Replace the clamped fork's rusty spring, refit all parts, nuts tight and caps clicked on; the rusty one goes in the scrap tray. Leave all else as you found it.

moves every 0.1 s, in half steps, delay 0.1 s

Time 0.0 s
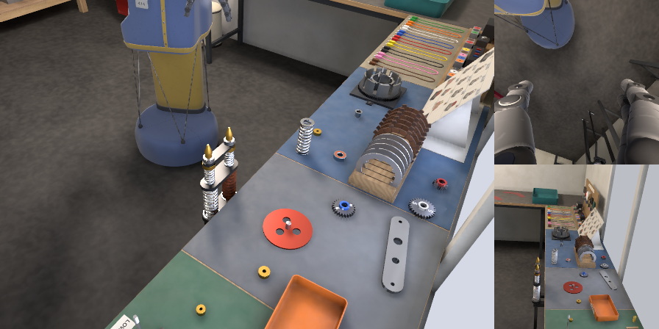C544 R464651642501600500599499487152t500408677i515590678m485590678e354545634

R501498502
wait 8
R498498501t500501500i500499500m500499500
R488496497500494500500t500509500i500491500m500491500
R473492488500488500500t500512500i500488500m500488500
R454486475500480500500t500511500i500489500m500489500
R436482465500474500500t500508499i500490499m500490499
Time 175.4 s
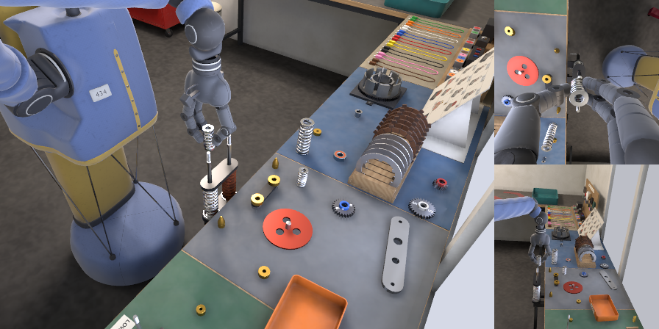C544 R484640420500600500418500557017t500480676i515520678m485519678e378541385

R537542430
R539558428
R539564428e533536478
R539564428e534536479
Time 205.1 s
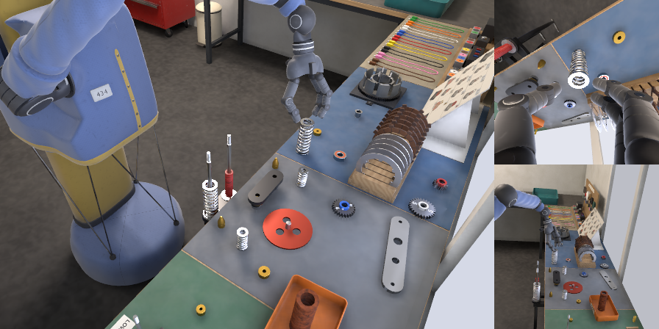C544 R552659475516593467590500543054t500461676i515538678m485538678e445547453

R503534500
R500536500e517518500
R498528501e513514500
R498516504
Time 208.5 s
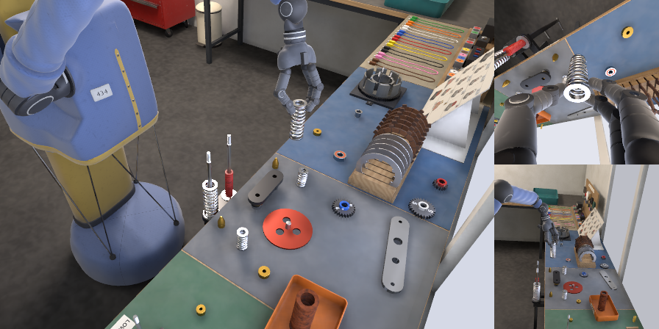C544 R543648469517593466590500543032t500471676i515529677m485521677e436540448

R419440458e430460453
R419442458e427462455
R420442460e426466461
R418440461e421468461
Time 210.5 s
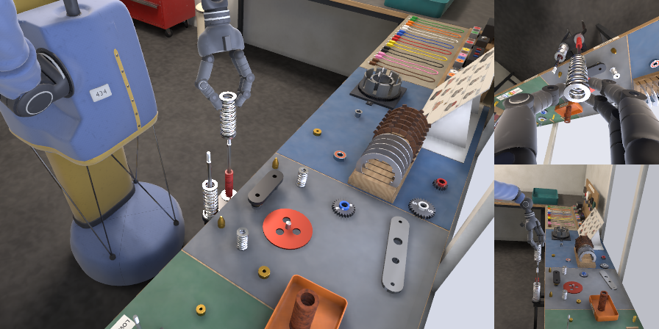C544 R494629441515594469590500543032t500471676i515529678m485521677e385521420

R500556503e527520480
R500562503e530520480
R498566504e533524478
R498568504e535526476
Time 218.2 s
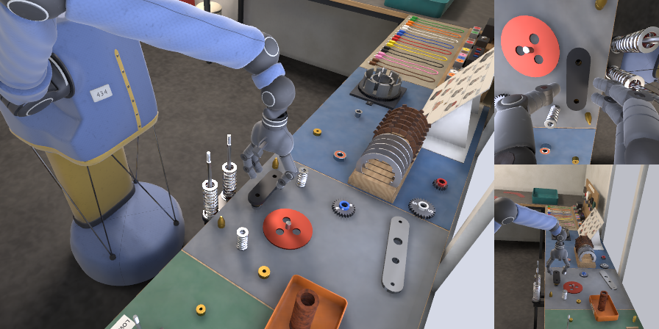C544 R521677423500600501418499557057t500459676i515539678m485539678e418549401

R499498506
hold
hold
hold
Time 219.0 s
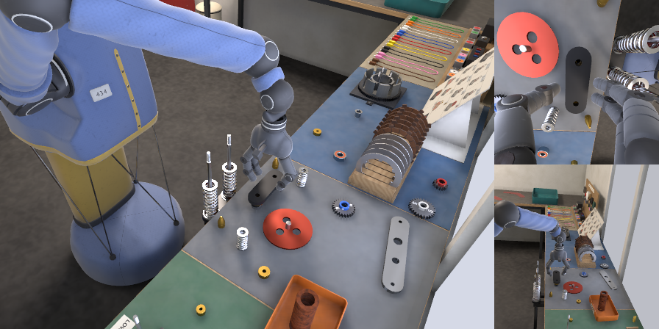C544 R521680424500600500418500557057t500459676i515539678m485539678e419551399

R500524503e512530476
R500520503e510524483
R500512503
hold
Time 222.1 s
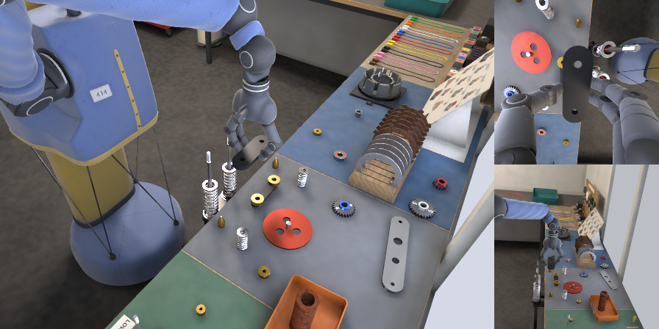C544 R508654427501600500418501557041t500467676i515531678m485531678e403541398

R425440523e434472495
R430460523e443482490
R438492521e460496483
R458520514e480508480
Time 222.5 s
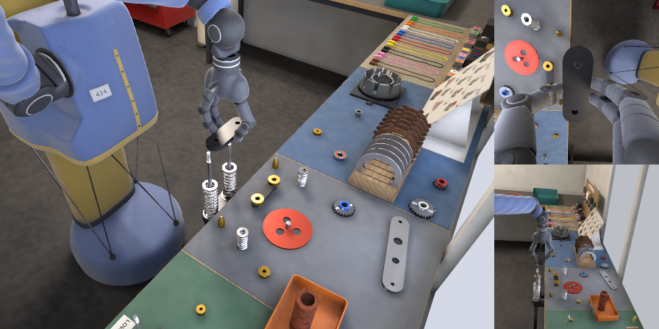C544 R492644432501600500418501557041t500467676i515531678m485531678e387535397

R480528507
R497522502
hold
hold
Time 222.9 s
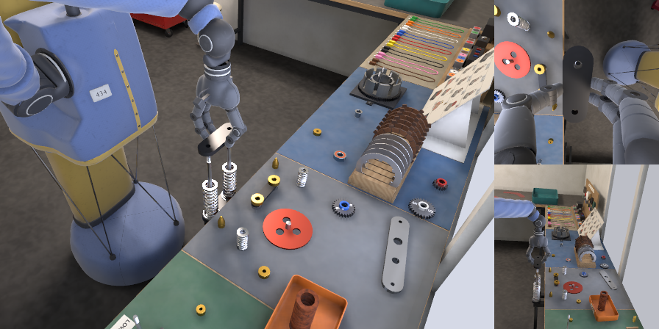C544 R488650432500600500418500557041t500467676i515531678m485531678e385537393

hold
hold
R500496503
R500500503
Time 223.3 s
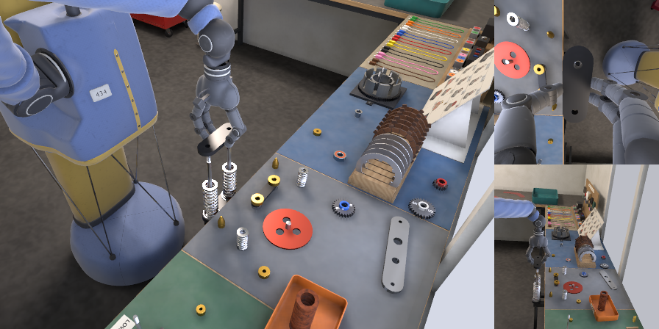C544 R488650432500600500418500557041t500467676i515531678m485531678e385537393

R498502504
R498504504
R498504504500498500500
R498504504
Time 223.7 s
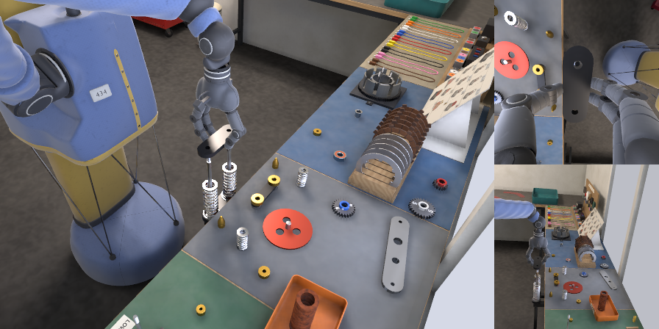C544 R488652433500600500418500557041t500467676i515531678m485531678e386538392

R500502503
R500502503
R500502503
R500500503
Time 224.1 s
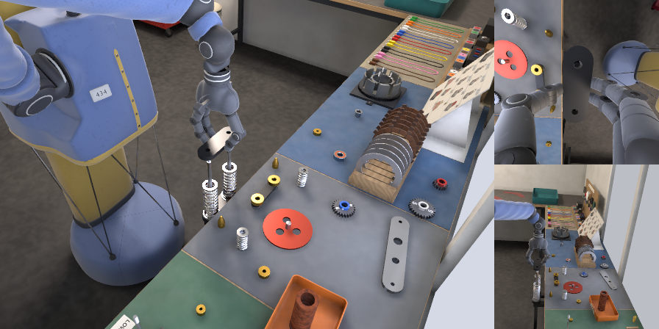C544 R488654433500600500417500556041t500467676i515531678m485531678e387539392

hold
hold
R500510503
R500528503
R500548503e522520486
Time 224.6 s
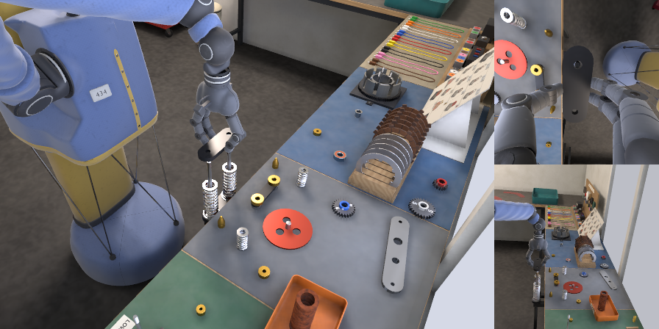C544 R488656433500600500417500556041t500467676i515531678m485531678e387540391

R500562503e528526484
R498568504e530532480
R497568502499500498500e530536477
R497558502e526532481
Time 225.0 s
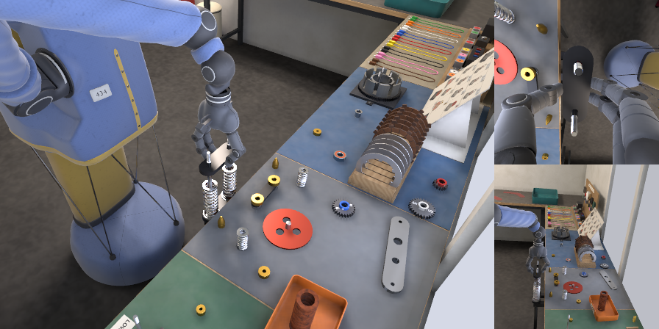C544 R488670433500600500417500556041t500467676i515531678m485531678e393545387

R500548503e524528485
R500532503e517522490
R498516504e510514493
R498504504e504506495
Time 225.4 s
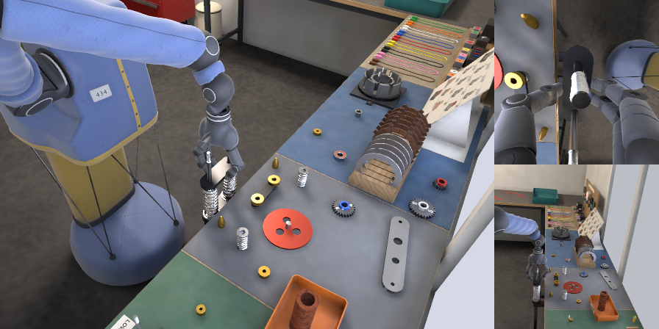C544 R488682433500600500417500556041t500467676i515531678m485531678e398550385

hold
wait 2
R498498501t500516496i500488497m500488497
Rt500499500i500499500m500499500
Rt500498500i500501500m500501500
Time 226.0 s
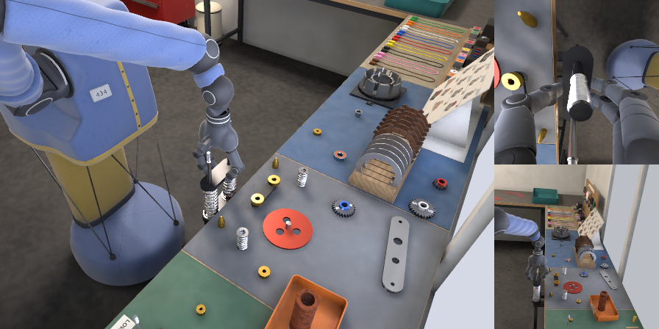C544 R488683433500600500417500556042t500467676i515531678m485531678e399551384

Rt500498500i500503500m500503500
Rt500498500i500504500m500504500
Rt500496500i500507500m500507500
Rt500495500i500505500m500505500
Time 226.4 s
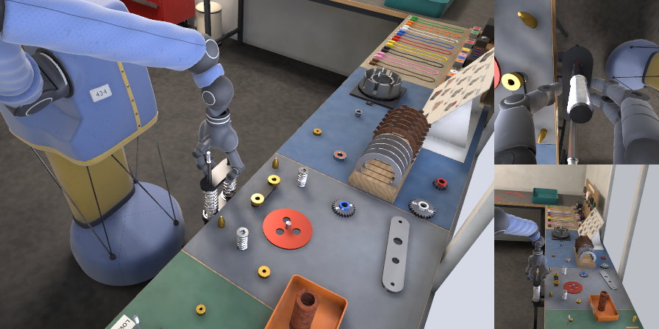C544 R488683433500600500417500556049t500463676i515534678m485534678e398551384

Rt500497500
hold
hold
R500488503
R500474503
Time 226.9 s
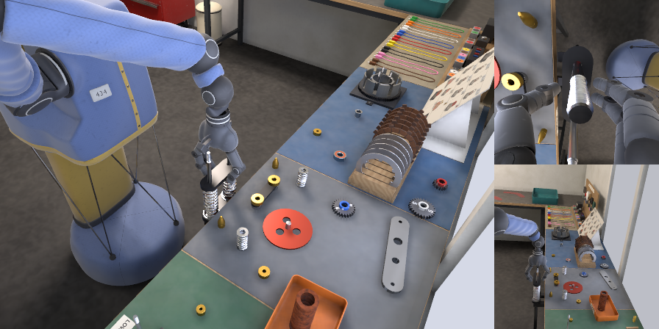C544 R488683433500600500417500556057t500459676i515538678m485538678e398551384

R500454503
R500432503e475472516
R498418504e470466523
R500414503e470466523
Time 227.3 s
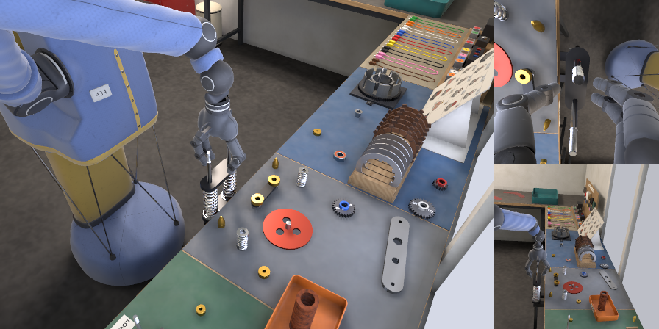C544 R488671433501600500417501556057t500459676i515538678m485539678e394547386

R500414503e471468524
R500414503e474468525
R508416504e483470530
R522422506e498472537
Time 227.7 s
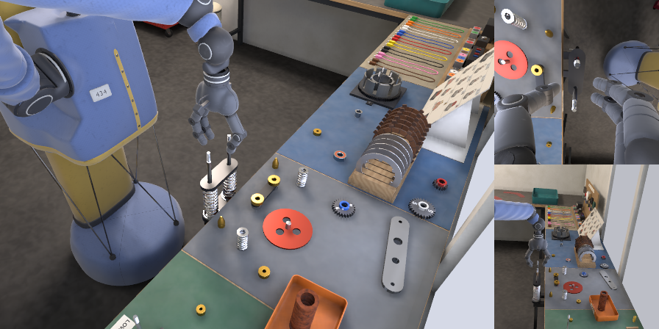C544 R488652433501600500417501556057t500459676i515539678m485539678e387539392

R545448507
R570484507
R589516509
R596532508
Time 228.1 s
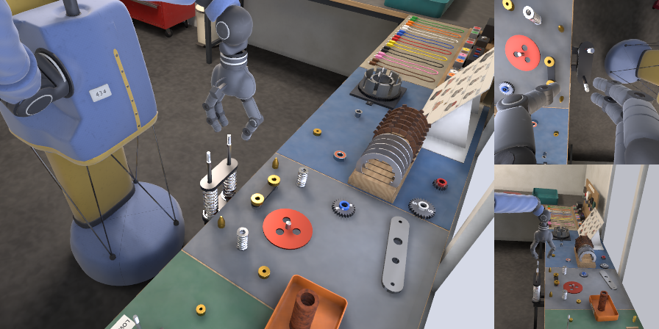C544 R500644434500600500417500556057t500459676i515539678m485539678e391535399

R596536508e590526530
R593536508e587528533
R594536509e590536533
R594536509e587540533
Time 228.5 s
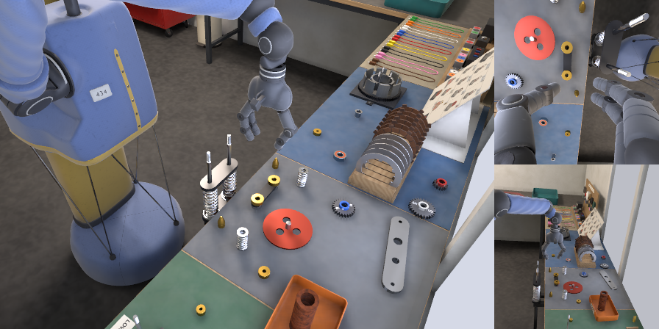C544 R521652435499600500417499556057t500459676i515539678m485539678e411540407

R594540509e586544535
R593542508e585548537
R580550507e576550528
R562564506
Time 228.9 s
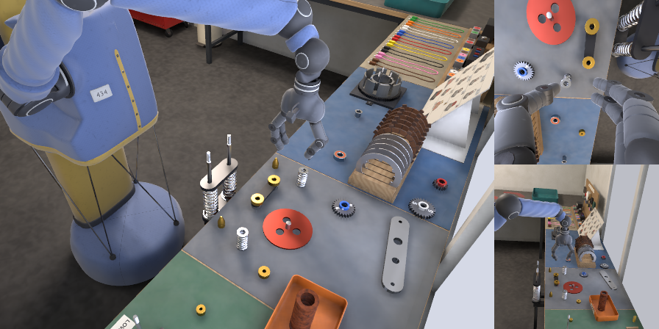C544 R542661436499600500417499556057t500459676i515539678m485539678e430549416

R538564504
R514550502
R502528503
R500510503
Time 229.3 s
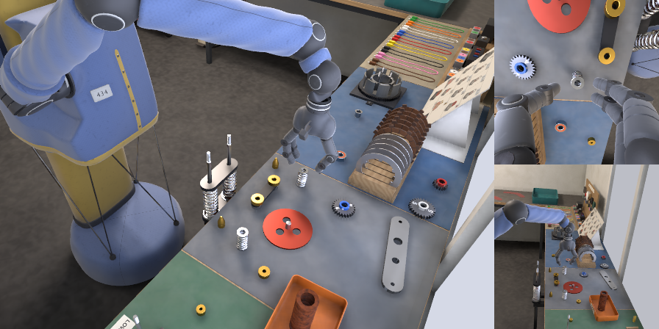C544 R549674436500600500417500556057t500459676i515539678m485539678e440558417

hold
R500498503500500500500
hold
hold
R498508501t500508500i500492500m500492500
